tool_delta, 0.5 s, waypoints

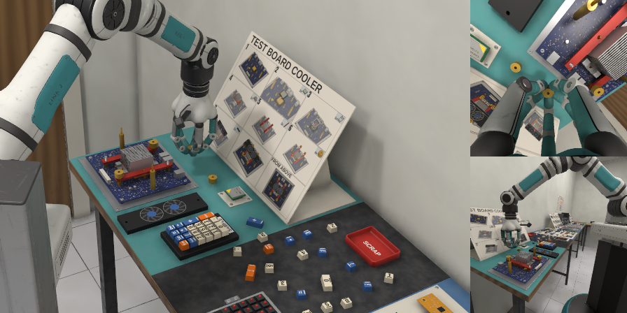R -63 1019 1558, -6 100 -1, -31 0 95, 15, tips 0 -17 147, 14 -5 146, 9 11 146, -9 12 147, -15 -6 146. Base. Camera 1085, 2 56 83, 100 -4 0

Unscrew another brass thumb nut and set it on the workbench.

R478502537498494580486t501514493i481502489m491487491r511484489l516506490 B500500500
